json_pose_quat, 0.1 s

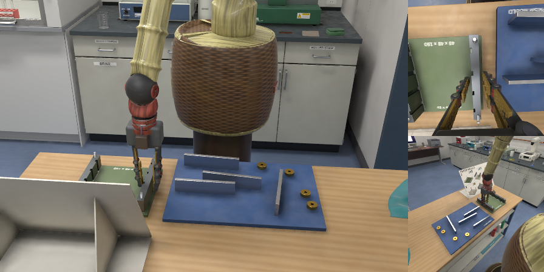R -55 -597 43, 0 1 -100, 98 21 0, 34. Base. Camera 407 -1542 749, -27 84 -48, 95 30 0
{"arm": {"position": [-0.055, -0.597, 0.043], "rotation": [0.003, -0.629, -0.778, -0.004], "gripper": 0.034}, "base": [0.000, 0.000, 0.000]}

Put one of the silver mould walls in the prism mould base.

{"arm": {"position": [-0.054, -0.598, 0.058], "rotation": [0.002, -0.629, -0.777, -0.004], "gripper": 0.028}}
